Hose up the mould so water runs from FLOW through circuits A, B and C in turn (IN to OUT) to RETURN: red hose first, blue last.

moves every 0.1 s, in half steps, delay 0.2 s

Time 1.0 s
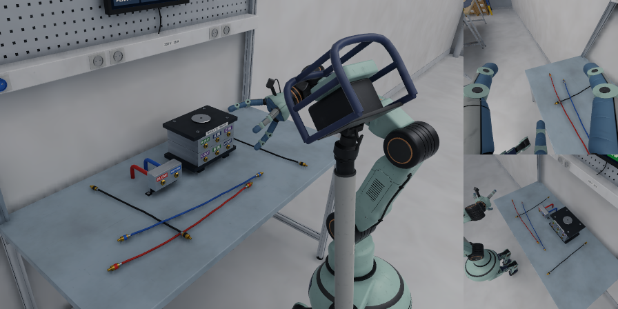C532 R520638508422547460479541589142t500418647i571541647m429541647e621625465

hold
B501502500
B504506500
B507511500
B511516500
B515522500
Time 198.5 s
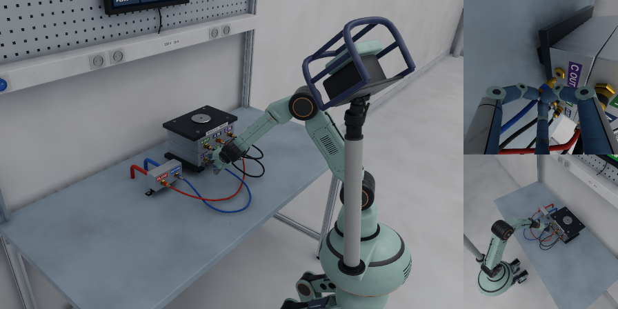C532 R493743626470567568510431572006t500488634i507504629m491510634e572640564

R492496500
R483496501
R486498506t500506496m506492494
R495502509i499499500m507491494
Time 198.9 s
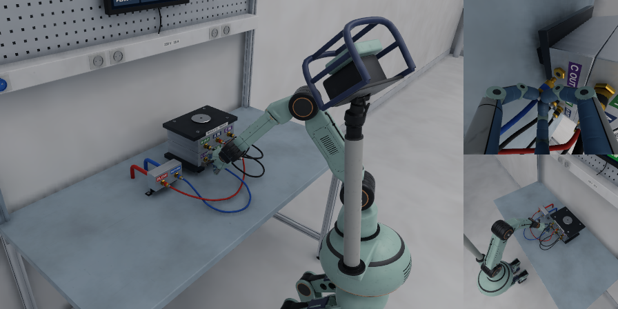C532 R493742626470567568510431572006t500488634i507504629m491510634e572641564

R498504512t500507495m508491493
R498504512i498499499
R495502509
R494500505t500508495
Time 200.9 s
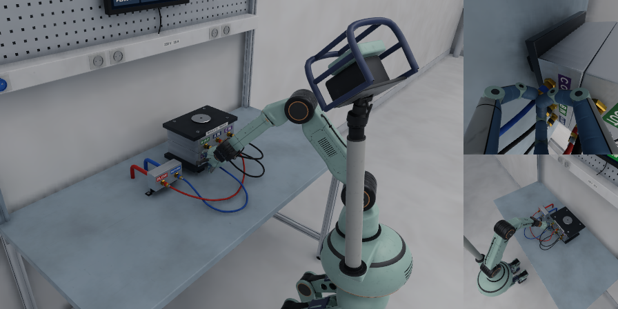C532 R487742630469565569510430571003t500486633i500500623m488508632e567645566

R493506508
R504506501500498500500
R512504495
R510504495t500508495
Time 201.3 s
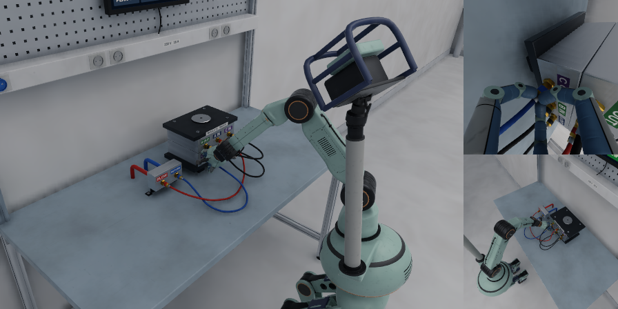C532 R487742630468565569510430571007t500486635i505503628m487507632e568644566

Rt500507495i500499500m508493494
Rt500507495i498499499m509491493
R504500499t500507495i497498499
Rt500507495i498499499m510491493
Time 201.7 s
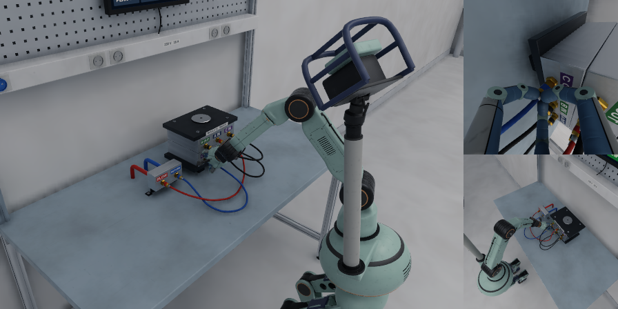C532 R488743629468565569510430571006t500489634i507504630m491509634e569643565

Rt500503496i502501500m505494494
Rt500495498i508504503m497498497
Rt500490500i512507504m492501498
Rt500490500i511506503m490502499
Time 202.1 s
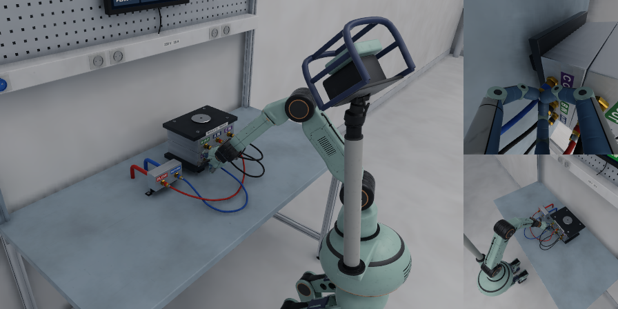C532 R488743629468565569510430571005t500489633i507504629m492510634e569643565

Ri509505502m491502500
Ri503502501m493501500
hold
Ri499500500
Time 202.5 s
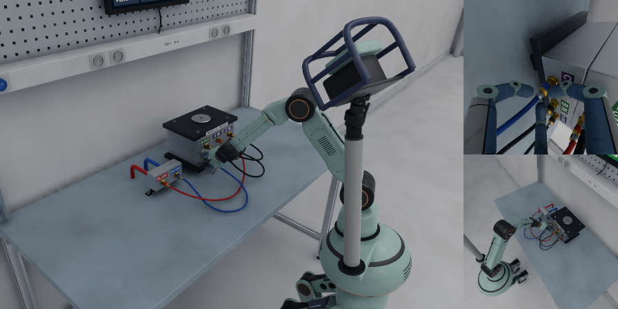C532 R489743628468565569510430571026t500479633i519511633m482511632e569643565

R502498499t500501500
R506496495m500501500
R506490487m501500500
R506486481499502502500m502500500
R500484471495508511500m502500500
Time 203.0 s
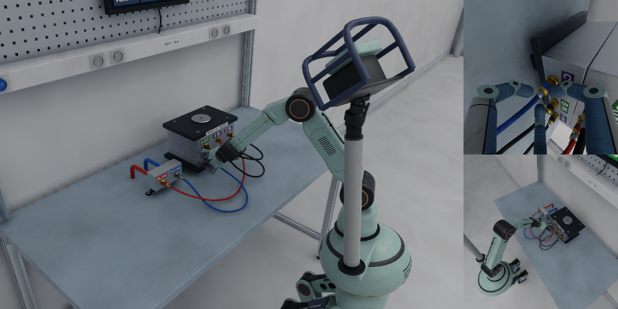C532 R489742628468565569510430571028t500479633i518511633m479511632e570642565

R494484465490516520500m502500500
R484486456489522524500m502500500
R476490449489524524500
R469486443489524524500
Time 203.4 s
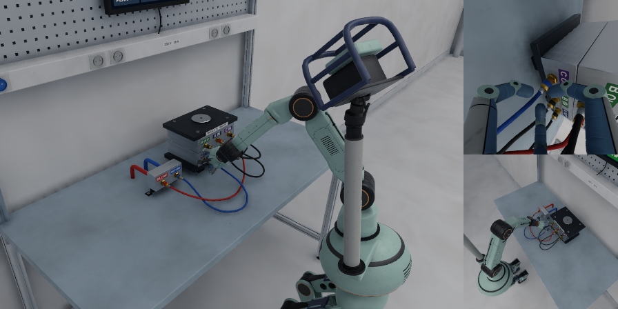C532 R489739622467565568520434572027t500479633i518511633m481511632e572640562

R469478443489520522500
R488470448492514512500
R509460457493506504500t500494500i505503500m495503500
R525446457492498500500t500487503i515509508m484509508
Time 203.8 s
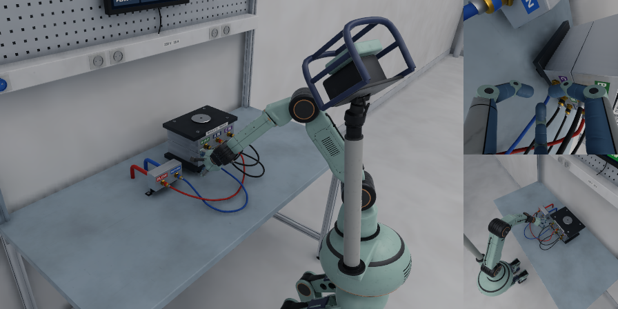C532 R483736611468565568542445572026t500479633i518511633m482511632e570640558

R532430457488494498500t500481511i523513514m477513514
R535422458484488497500t500478513
R536418465482482497500
R537414467482480497500
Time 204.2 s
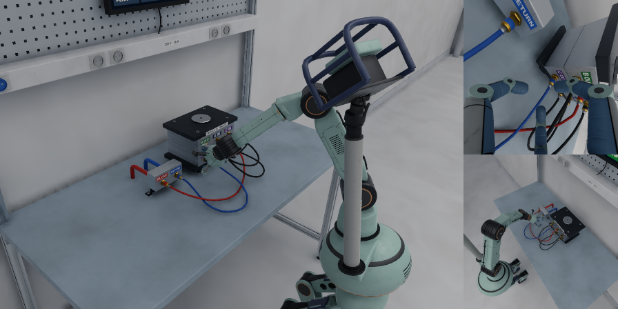C532 R487724601467569564544451575055t500467637i531518641m468519640e580633554

R538416472485480495500
R535420475485482495500
R529430480485486495500
R524438482480488496500
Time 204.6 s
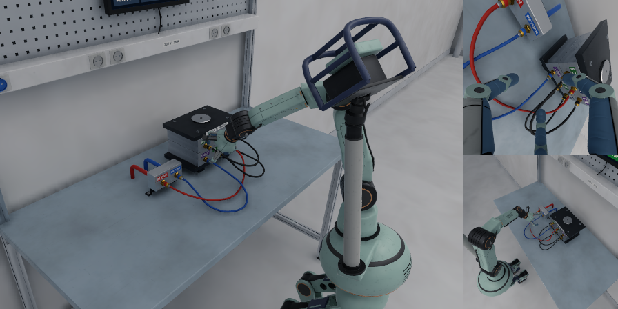C532 R495706593461577550531460586080t500452647i542524647m458524646e599624552

R519450487478492496500
R511470493486496498500
R503490497
hold
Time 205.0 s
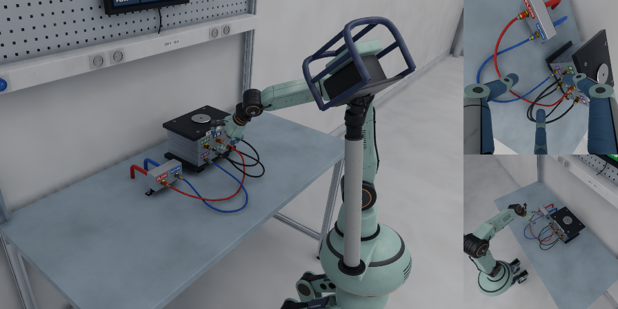C532 R501693588459584536522471593080t500452647i542524647m458524646e610622551

hold
hold
hold
hold
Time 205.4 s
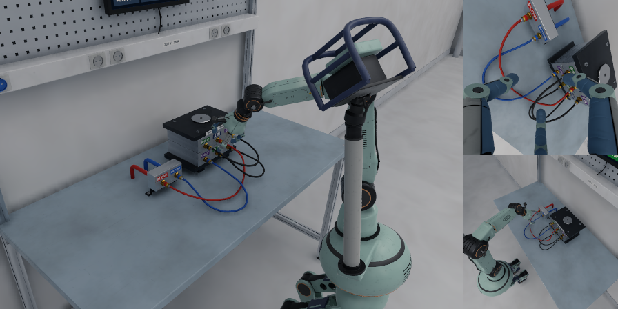C532 R501692588459585534522473594080t500452647i542524647m458524646e611622550

hold
hold
hold
hold
